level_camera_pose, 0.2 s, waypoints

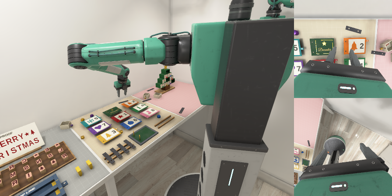R 718 122 1000, 0 100 0, 98 0 -20, 110. L -217 473 1077, -18 94 28, 84 0 55, 44. Base. Camera 1366, -2 43 90, 100 6 0
R680531500500600500598500480110 L446618519482594528584500555044 B500500500

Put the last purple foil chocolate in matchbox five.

L434623514483595525585501553044
